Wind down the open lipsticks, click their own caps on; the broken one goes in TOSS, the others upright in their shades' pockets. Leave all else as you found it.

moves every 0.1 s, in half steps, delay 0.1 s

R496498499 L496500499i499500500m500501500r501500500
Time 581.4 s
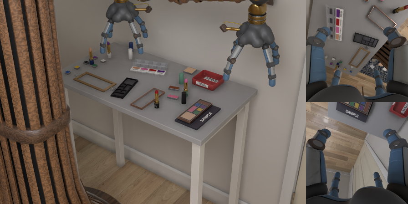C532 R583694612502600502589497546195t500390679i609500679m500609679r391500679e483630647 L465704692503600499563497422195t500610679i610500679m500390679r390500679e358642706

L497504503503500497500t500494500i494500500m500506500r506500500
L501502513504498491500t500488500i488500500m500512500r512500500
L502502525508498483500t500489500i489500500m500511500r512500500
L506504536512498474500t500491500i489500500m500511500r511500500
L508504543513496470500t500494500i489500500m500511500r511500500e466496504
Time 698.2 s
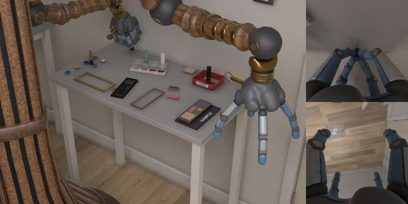C532 R568694513503600501600497495195t500390679i609500679m500609679r391500679e500630594 L467738766522592533405528485014t500517678i517500679m501483678r484500677e369661668

L442448459500492500500t500477486i466500476m499531479r529500480
L433456451500490500500t500473482i460500470m499537473r535500474
L425462445499488498500t500471479i457500465m499540469r538500470
L422466442501486498500
L419472439507486496500
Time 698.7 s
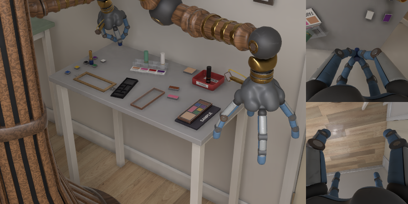C532 R567694513503600501600497495195t500390679i609500679m500609679r391500679e500630594 L452727753520592534407528478013t500517678i517500679m501483678r484500677e347655668

L416478438511488495500
L412484437517488493500e436468469
L411488435521486494500e439466458
L419498441521490494500
L432508454519492492500
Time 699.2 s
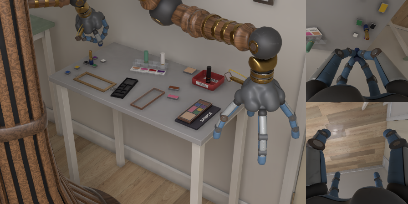C532 R567694513503600501600497495195t500390679i609500679m500609679r391500679e500630594 L429720736519586548412537470013t500516678i517500679m501483678r484500677e318641656

L454514472511496495500
L478518490506498498500
L490516501
L494510502
hold
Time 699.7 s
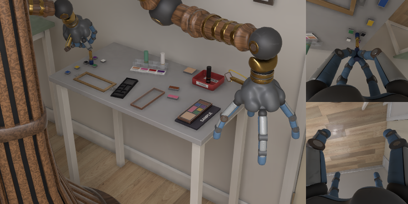C532 R568694513503600501600497495195t500390679i609500679m500609679r391500679e500630594 L419723730520580557415543470013t500516678i517500679m501483678r484500677e311634645

hold
hold
hold
hold
hold
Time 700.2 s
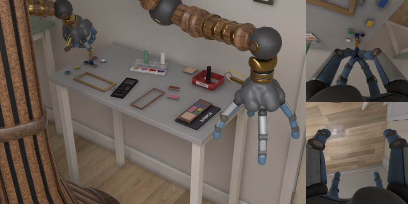C532 R568694513503600501600497495195t500390679i609500679m500609679r391500679e500630594 L419723730520580556415543470013t500516678i517500679m501483678r484500677e310634645

hold
L496504501
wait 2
Lt501471479i457501465m499539470
L496506499499502498500
L496512499
L494514500499502498500
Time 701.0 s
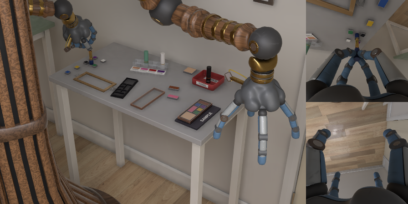C532 R568694513503600501600497495195t500390679i609500679m500609679r391500679e500630594 L419724730521580556415543471013t500516678i517500679m501483678r484500677e310634645

L496512499
L496510501
L499508504
L500504506
L500502506
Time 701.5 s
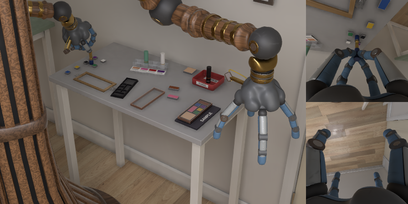C532 R568694513503600501600497495195t500390679i609500679m500609679r391500679e500630594 L419726730522580556415543471013t500516678i517500679m501483678r484500677e310634646

L498502509
L499502511490500503500
L500498513479500506500
L502498514472500511500
L502500514470500511500t501471479i457502464r537500471
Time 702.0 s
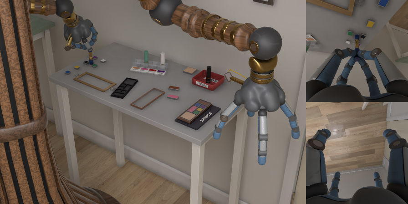C532 R568694513503600501600497495195t500390679i609500679m500609679r391500679e500630594 L420726733520585549414539468013t500516678i517500679m501483678r484500677e311636651

L503502511472500511500t501471479
L501504510474500510500t501471479e569546563
L500506508478500509500t501471479
L500506508481500508500t501471479m499539471
L499506504487500506500t501471479
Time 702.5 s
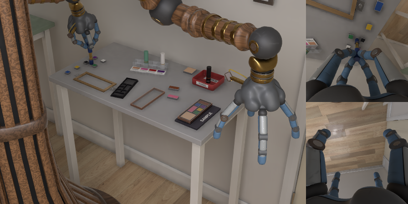C532 R568694514503600501600497495195t500390679i609500679m500609679r391500679e500630594 L421727735512596526411521460013t500516678i517500679m501483678r484500677e318640663

Lt501471479
Lt501471479
Lt501471479
Lt502471479
L499508502500500500500t502471479
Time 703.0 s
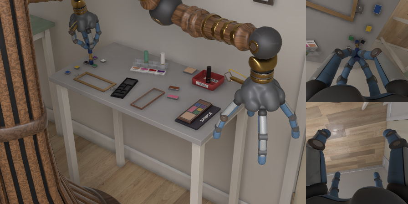C532 R567694513503600501600497495195t500390679i609500679m500609679r391500679e500630594 L421727735509598520410517459013t500516678i517500679m501483678r484500677e321642665

L499516504496498501500t502471479
L499522502t502471479
L496526501498500501500t502471479
L496526501t502471479
L496524501t502471479
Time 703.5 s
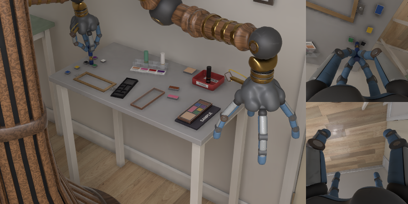C532 R568694514503600501600497495195t500390679i609500679m500609679r391500679e500630594 L421731736508598517410515458013t500516678i517500679m501483678r484500677e323644666

L496520501t502471479
L496516501t502471479
L498514501t502471479
L498518499t502471479r537500472
Lt502471479
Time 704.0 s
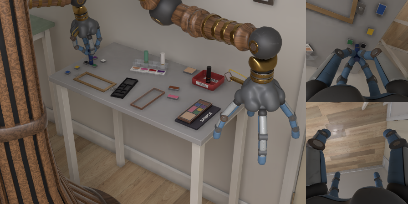C532 R567694513503600501600497495195t500390679i609500679m500609679r391500679e500630594 L421735736508598517410515458013t500516678i517500678m501483678r484500677e324644666

L496516501t500472480i458500467m500541468r539500469
hold
hold
L496498501
L500478500
L518460497503500495500e537518518
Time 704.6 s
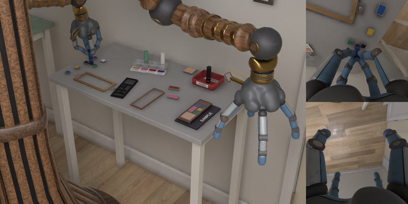C532 R568694513503600501600497495195t500390679i609500679m500609679r391500679e500630594 L421735736508598517410515458013t500516678i517500679m501483678r484500677e324645666

L537452491506498492500e543522516
L560456486511498488500
L582462481512498486500
L592470478511496488500
L594480478510496493500
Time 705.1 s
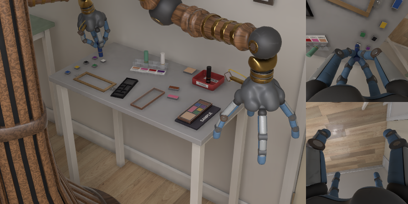C532 R567694513503600501600497495195t500390679i609500679m500609679r391500679e500630594 L435724733516596524413525458013t500516678i517500679m501483678r484500677e327646665

L596486479509496495500
L598490479508494498500
L596496479509494502500e641554503
L592504478510494505500e648548499
L580516480510496505500
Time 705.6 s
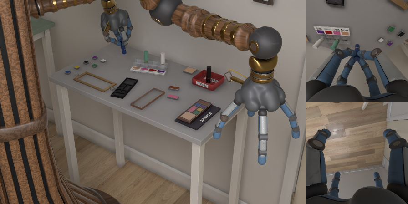C532 R568694513503600501600497495195t500390679i609500679m500609679r391500679e500630594 L462720728517593532416531456013t500516678i517500679m501483678r484500677e347656666

L560526486507496504500
L531526493505498503500
L510520497
L498514501
hold
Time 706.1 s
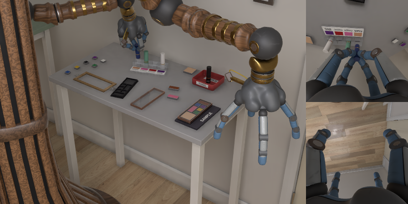C532 R568694513503600501600497495195t500390679i609500679m500609679r391500679e500630594 L476725725513592537415530455013t500516678i517500679m501483678r484500677e362660665

L496504501
hold
hold
hold
hold
